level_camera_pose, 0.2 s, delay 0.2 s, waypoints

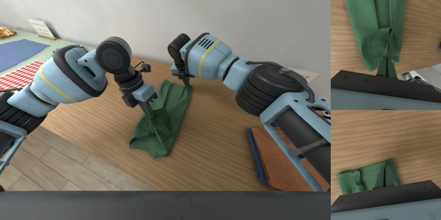R 116 378 485, 29 94 19, 89 -19 -42, 3. L -55 321 232, 29 95 -14, 76 -32 -56, 3. Base. Head 0 52. Camera 1226, 0 79 62, 100 0 0
R529595371529594519589481458003 L486580308529595486576468444003 B500500500 E500500

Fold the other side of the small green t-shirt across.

R527600372536591520587476457005 L480594311536592483565462434005 B500501500 E501500
